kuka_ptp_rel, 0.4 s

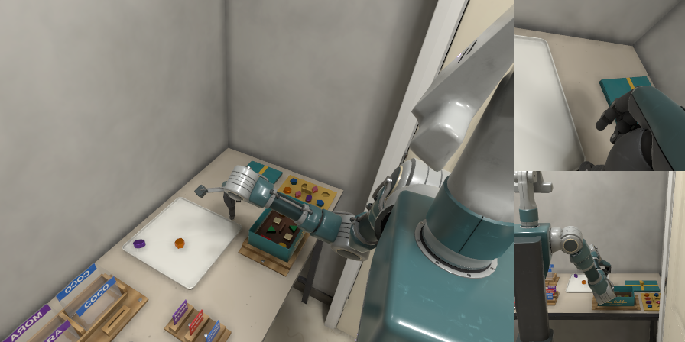R joints 10 26 -4 108 -5 -95 56, 502 -339 905, 0 -1 -100, 60 -80 0, 26, tips 15 18 124, 15 75 126, 7 43 74, -10 40 66, -21 39 60. Torso joints 786. Base. Camera 170 287 1628, 29 -72 -63, -92 -40 4

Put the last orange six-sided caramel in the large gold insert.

PTP_REL {A1 10.57, A2 -7.59, A3 -8.17, A4 -11.70, A5 -5.46, A6 1.18, A7 2.06}
